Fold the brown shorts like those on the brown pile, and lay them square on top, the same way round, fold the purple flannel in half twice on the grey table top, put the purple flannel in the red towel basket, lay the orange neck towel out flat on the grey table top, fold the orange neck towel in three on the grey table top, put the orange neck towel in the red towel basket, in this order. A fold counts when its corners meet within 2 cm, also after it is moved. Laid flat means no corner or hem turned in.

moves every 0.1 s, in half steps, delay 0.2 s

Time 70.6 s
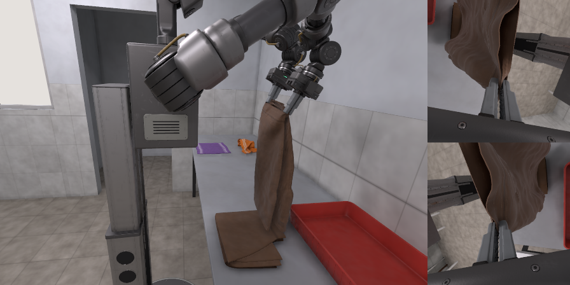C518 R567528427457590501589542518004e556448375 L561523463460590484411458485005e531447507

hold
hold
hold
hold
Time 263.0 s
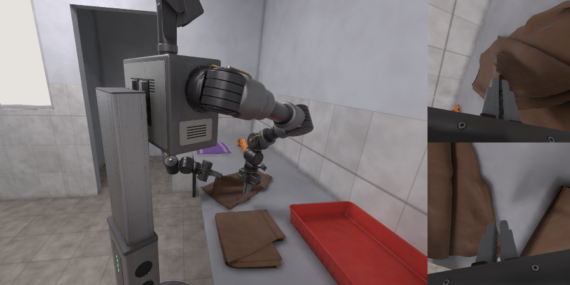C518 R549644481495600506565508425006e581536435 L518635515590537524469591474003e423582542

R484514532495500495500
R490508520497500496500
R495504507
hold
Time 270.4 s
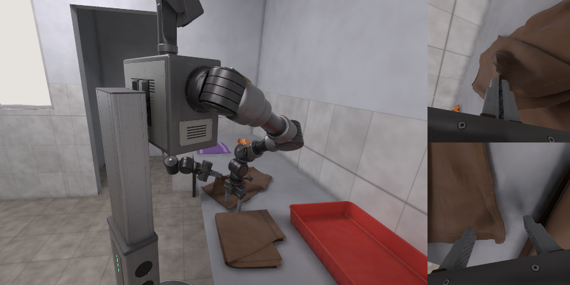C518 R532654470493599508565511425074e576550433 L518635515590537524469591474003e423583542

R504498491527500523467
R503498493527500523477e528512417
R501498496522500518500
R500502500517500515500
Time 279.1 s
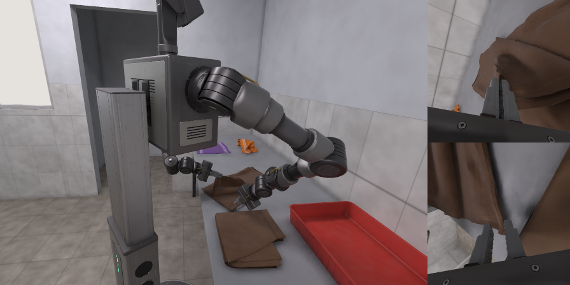C518 R537649464460579547551562440018e591553391 L518635514590537524469591474003e423583542

R547470452485500489500
R547478452488500492500e520454476
R546486454491500494500e515462473
R541490461493500495500e511468475
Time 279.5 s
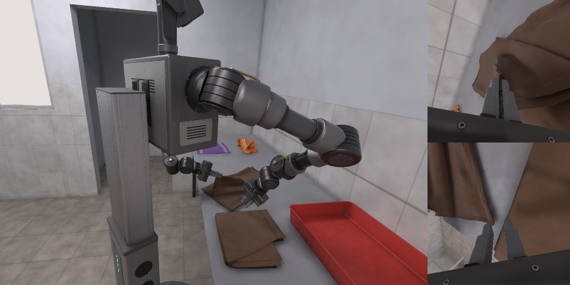C518 R545642455468587538556550434018e596543388 L518635515590537524469591474003e423583542

R531494471495500497500
R519498482497498496500
R509500492
R504500497
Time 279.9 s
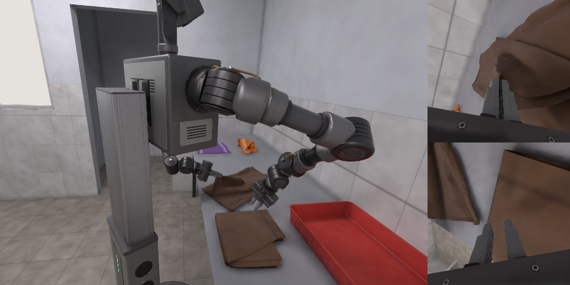C518 R553640447471589534558545432018e598537383 L518635514590537524469591474003e423583542

hold
hold
L503498493
L507494484
L512490469
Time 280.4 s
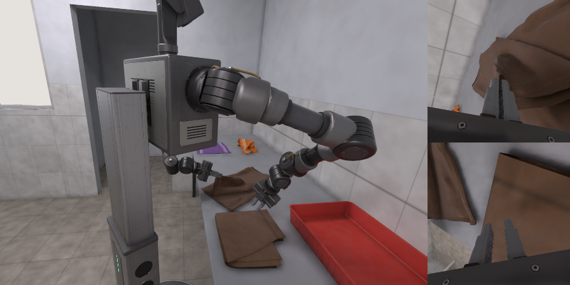C518 R555640446471590533559544432018e599536382 L518635514590537524469591474003e423583542

L520488455
L523488442
L525490434498500500500e534530454
L522498428496500503500e533530452
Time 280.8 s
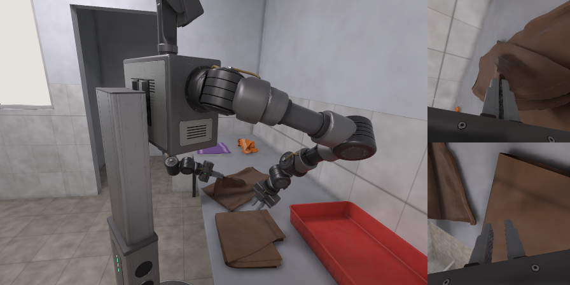C518 R554640446471590533559544432018e599536382 L520634509590537524469591474003e425585539

L522504426495500505500e533528451
L520514427493500507500
L518522427492500510500
L514528426490500512500
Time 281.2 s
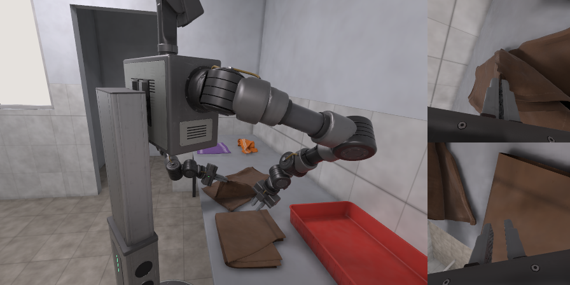C518 R555640446471590533559544432018e599536382 L525633496589539523468590472003e431591530

L514530430490500512500
L513534434488500513500e527516454
L512536438488500513500
L511540443488500513500
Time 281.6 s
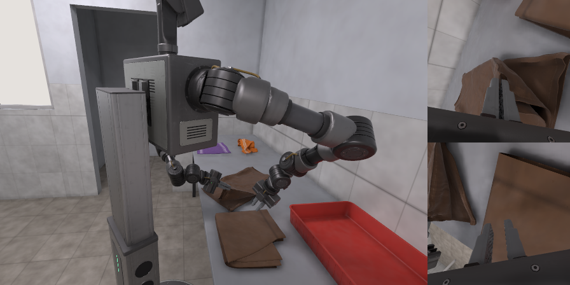C518 R554640446471590533559544432018e599536382 L528638482586546521462586467003e436596519

L510542447489500515500
L509540455489502515500
L507536462490502512500
L505532474490500510500
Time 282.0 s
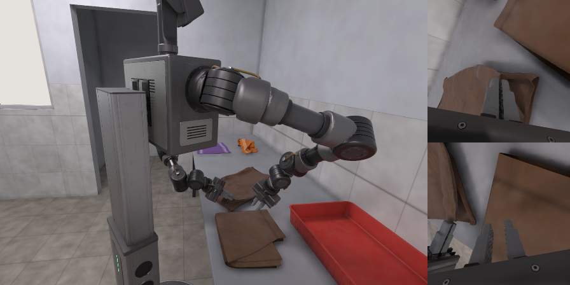C518 R555640446471590533559544432018e599536382 L531646471582555517455580460003e440598511

L502526481492500510500
L502518489493500507500
L501510494
L499504496
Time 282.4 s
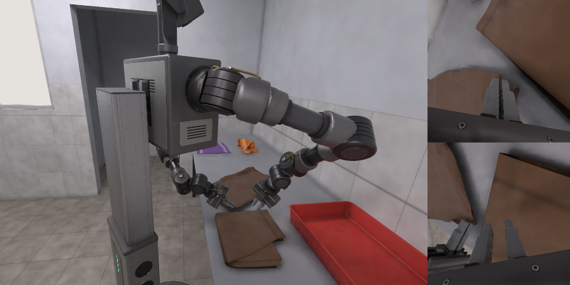C518 R555640446471590533559544432018e599536382 L532652465578562514449574456003e442599507

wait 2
L500500500
hold
L500498500500500500510
L502496502500500500506
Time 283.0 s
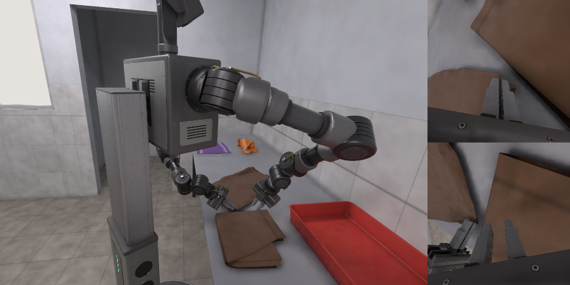C518 R555640446471590533559544432018e599536382 L532654464577563513448572455003e442599507

L503494504498500500510
L505494505
hold
hold
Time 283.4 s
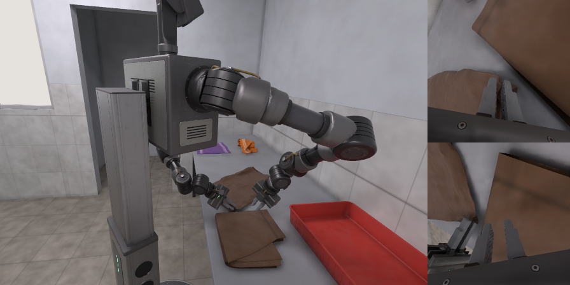C518 R554640446471590533559544432018e599536382 L533653464576563512448572454015e442599507

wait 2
L496498501
L492496500e503498505
L485492497
L481488496
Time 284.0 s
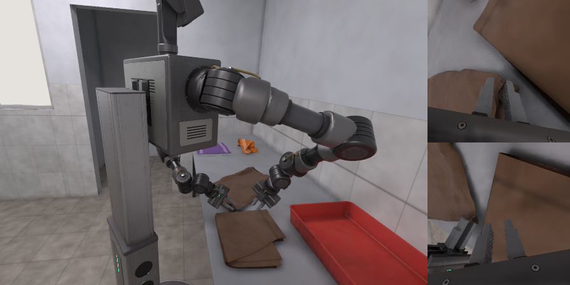C518 R555640446471590533559544432018e599536382 L533652465576563512448572454016e442599508

R500500500498502500500 L477480497500500502500
R502500502498504500500 L475472499499500504506
R508496511492514502500 L474460511492500510500
R516494519486526503508 L473452526483500518506
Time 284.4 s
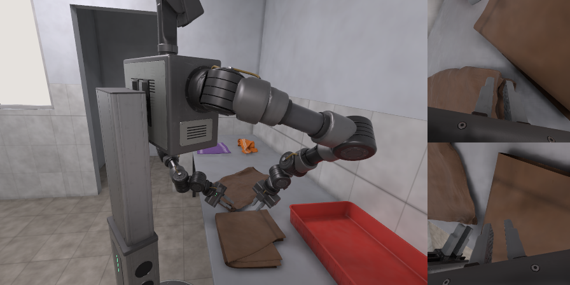C518 R555640446471590533558544432018e599536382 L529649464576564512447571454016e441599509

R522492530482532504500 L477454546482500524500
R524494538482534504514 L481462557483498526505
R520494539484532501500 L486474560488496523500
R515494536486530501500 L490480559492494522500e440496518
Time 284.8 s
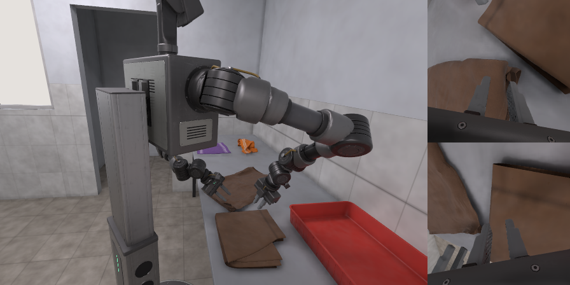C518 R558639450475592529545538419029e599535386 L524641470567574505439560448032e438596518

R512496530488528500505 L491486557496494519505e431516473
R511496526490526502500 L493490555497496517500e434530438
R509498527492522502500 L494494552499498515500e451536410
R509498527492520500505 L497494554499498515506e475540377
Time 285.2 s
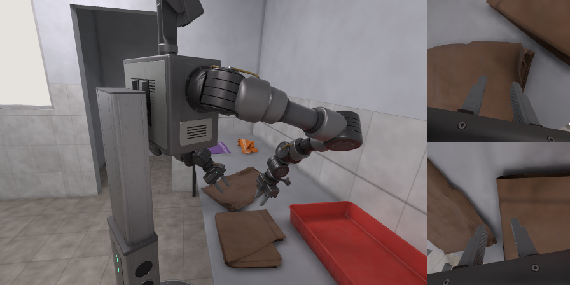C518 R561638457480595525527530409037e598535394 L522637481556583504434548442037e428594523

R508498527492520500500 L497494556499496515500e505538344
R508498527490522502500 L495496558499494516500e541528320
R508498529490522502500 L494496560499494516500e575512314
R507498523492518502500 L493500544499496515500e568496354
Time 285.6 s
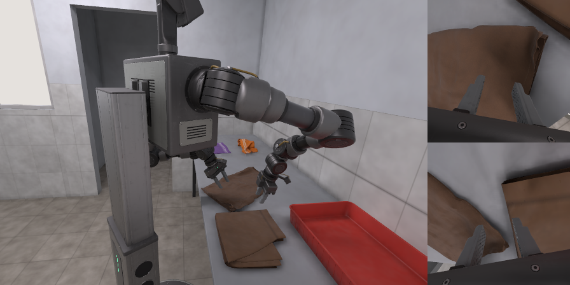C518 R563637462483596523514525404042e597535400 L521636491548588503431540440043e422602501

L495500524e531494422
R501500504 Le494498479
Le478500502
Le477500507
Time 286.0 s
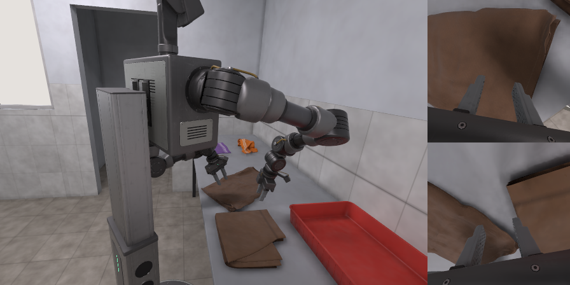C518 R564637466483597520504521402042e596535406 L520636498541591503429534438043e433603472

Le477500507
Le476500505
Le481500506
Le481500506
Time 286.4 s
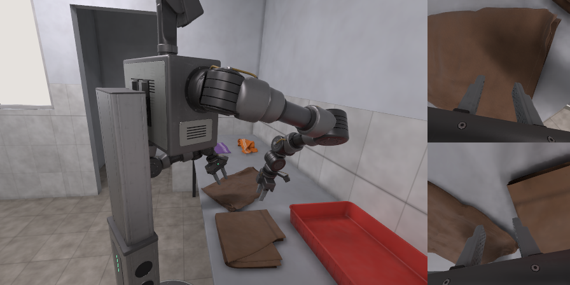C518 R564637466484597520504521402042e596535406 L520636499541591503429534438043e429603471

R502498508498506498505 L499498515499498504505e494498501
R503498526494518499500 L497498544498496513500
R504498542488530500510 L493500569496494521510
R506502552486536501500 L496500582497494523500
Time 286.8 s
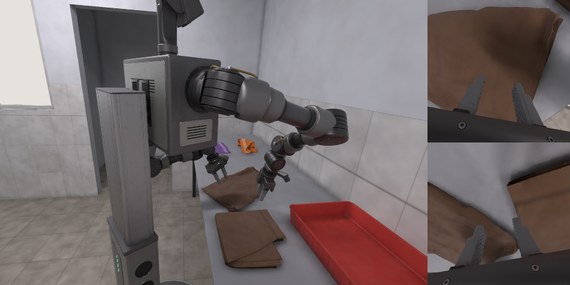C518 R564637467484597520502520402042e596535406 L520636500540592504429533438048e428603472

R505502554485538499505 L500502582496496521505
R503502556487538498500 L503504577498498521500
R501502555487538496505 L504504573500500518505
R501504555489540496500e462504573 L506506572500500518500
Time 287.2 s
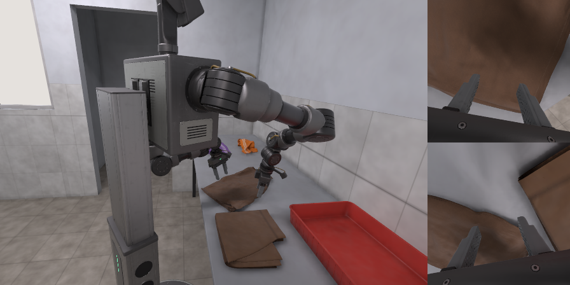C518 R565637477488598514479511403057e592536417 L520636515526596502427521435058e439602474

R499508555489540496500e457506572 L510510569500500518500
R499508557489538496500e453510569 L512512567500500518500
R497510556489538496507 L515514564499500516507
R496514552489538494500 L516516558499500515500
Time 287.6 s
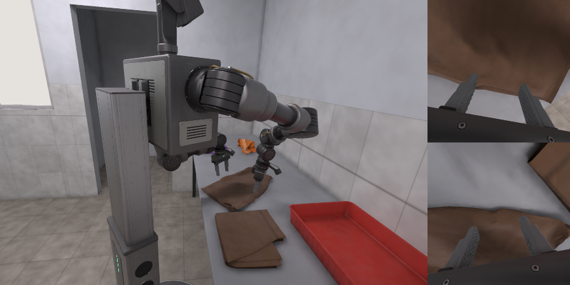C518 R565638487493599509454505411062e585537430 L521638529514599501425511435063e449601485

R493518546491538494500 L519520551499500515500
R492524540491534496500 L519524543500500512500
R492526532493528495500 L519524535500500508500
R494520522495520497500 L513520524
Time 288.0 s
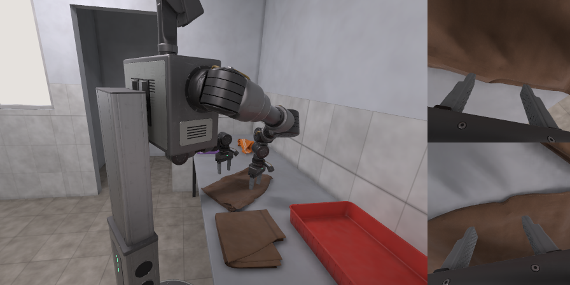C518 R564641497498600503433501426069e574540442 L524641540503600500424503435070e457597497

R496512513500512498500 L509512513500500502500
hold
hold
L502498498500500500500
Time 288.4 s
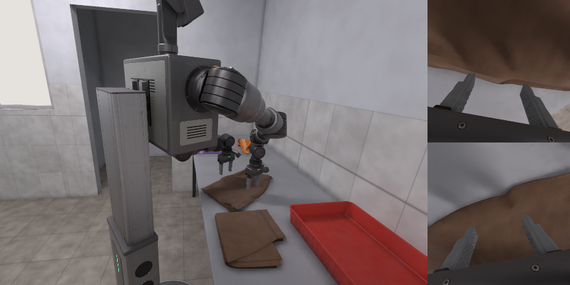C518 R563645501499600500424500435069e565544449 L527645544500600500424500435070e461594503

hold
L500500500
hold
L500500500
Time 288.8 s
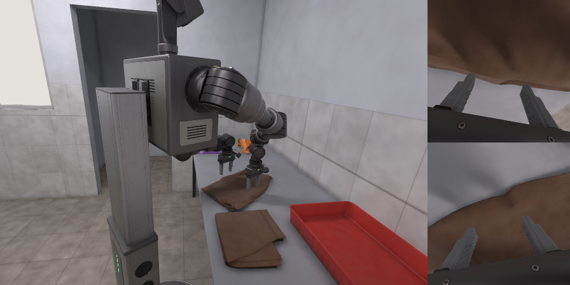C518 R563645501500600500424500435069e564544449 L527645544500600500424500435070e461594504

hold
hold
Le513494504
hold
Le520490508
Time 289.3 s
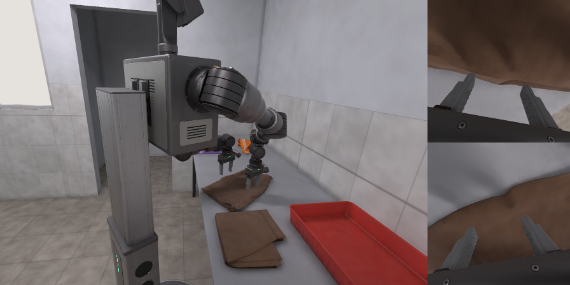C518 R563645501500600500424500435069e565544449 L527645544500600500424500435070e461594504

Le518490511
Le521486514
Le519486514
Le520484518
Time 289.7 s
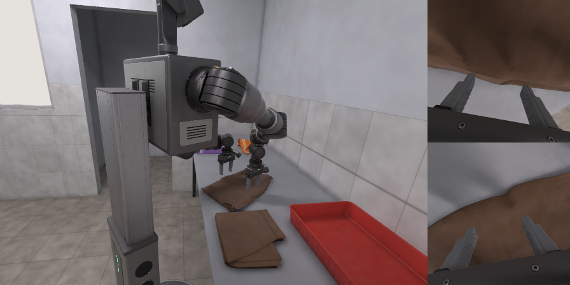C518 R563645501500600500424500435069e565544449 L527645544500600500424500435070e464593505

Le518484521
Le519482525
Le517484521
hold
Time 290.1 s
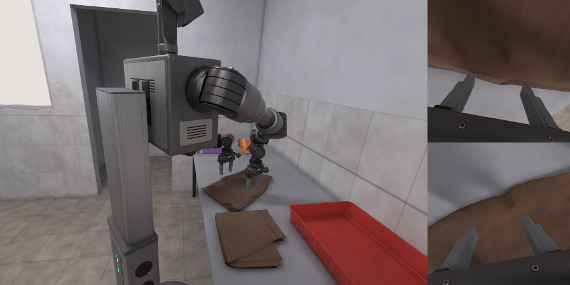C518 R563645501500600500424500435069e565544449 L527645544500600500424500435070e468590508

hold
hold
R500506500 L500506500
R500514500 L500514500
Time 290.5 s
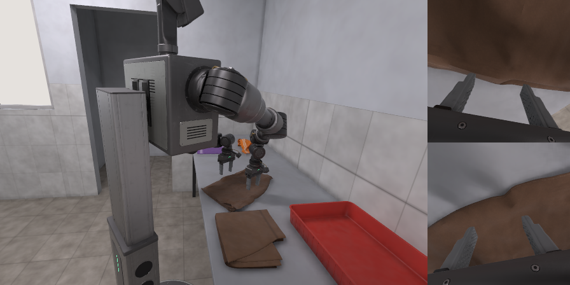C518 R563645501500600500424500435069e565544449 L527645544500600500424500435070e470588511

R500528502 L500528500e477504519
R500538502 L502538500e475504526
R500544500 L500544502e475500529
R500542500500500498500 L502542502
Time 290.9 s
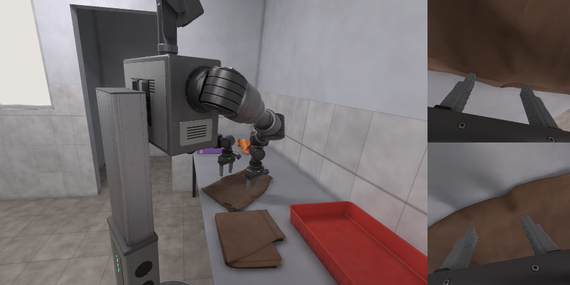C518 R563649502499600500424500435069e563546450 L527649544500600500424500435070e468588513

R502538500 L502536500
R500532502 L500530500
R500524500 L498524500
R500516500 L500516500
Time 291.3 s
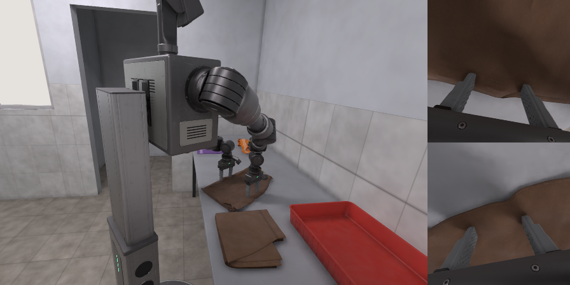C518 R563657502500600500424500435069e555551452 L527656544500600500424500435070e464588519

R500510500 L500512500
R500510500 L498510500
hold
hold
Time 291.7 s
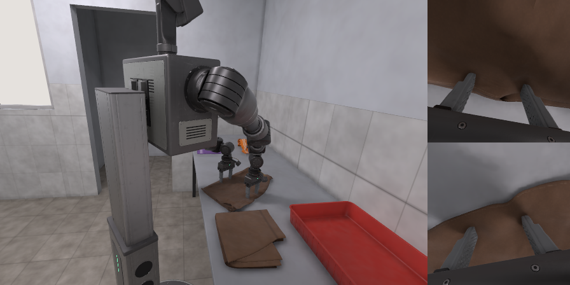C518 R563658502500600500424500435069e551553453 L528658544501600501424501435070e463587520

R500510500500500500494 L498508500498498502493
hold
hold
hold
R500508500500500500493 L498508500498500500494
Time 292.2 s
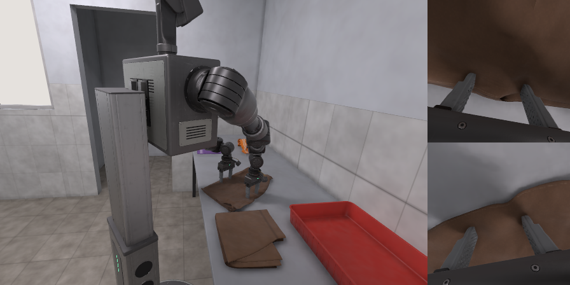C518 R563659502500600500424500435068e550554454 L528658544501600501424501435064e463588520

hold
hold
R500508500500500500493 L498508498498500502493
hold
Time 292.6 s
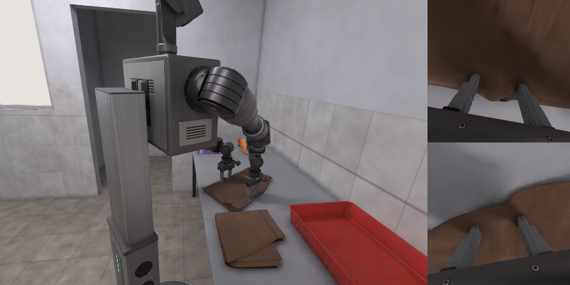C518 R563659502500600500424500435058e550554454 L528658544501600501424501435058e463588520

hold
hold
R502508500500500500493 L498508498498500502493
hold
